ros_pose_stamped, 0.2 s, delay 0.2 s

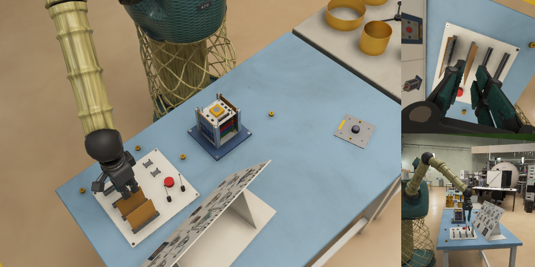R 732 -558 1037, -1 1 -100, -98 -20 0, 22. Base. Camera 1339 -562 2056, -53 22 -82, 49 87 -8
pose: {position: {x: 0.7315, y: -0.5576, z: 1.0373}, orientation: {x: -0.774, y: 0.634, z: 0.004, w: 0.001}}
gripper: {position: 0.0220}
base: {forward: 0.0000, left: 0.0000, turn_left: 0.000}

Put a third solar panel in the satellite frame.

pose: {position: {x: 0.7323, y: -0.5608, z: 1.0300}, orientation: {x: -0.768, y: 0.640, z: -0.001, w: 0.001}}
base: {forward: -0.0001, left: 0.0000, turn_left: 0.000}
